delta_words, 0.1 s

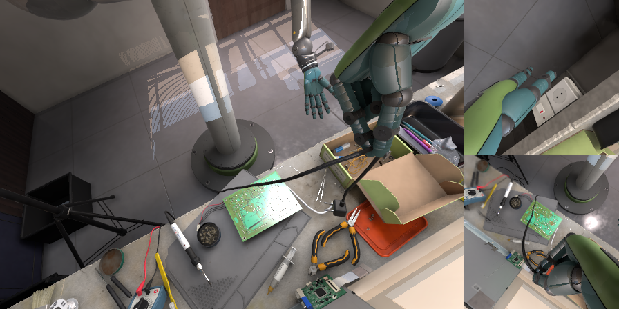R 118 210 126, 9 68 -73, -48 67 57, 0, tips 16 42 124, 17 51 126, 7 45 63, -10 43 56, -22 42 51. L 256 596 569, 32 -6 -95, -3 -100 5, 47, tips 69 -88 87, 34 -144 96, 5 -157 98, -23 -148 93, -50 -123 82. Camera 1150, -15 84 52, 98 18 0

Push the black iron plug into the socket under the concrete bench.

R right 0t504531484i506469483m500500500r500499500l500500500 L open 1t500500500i500499498m500500499r500500500l500500500
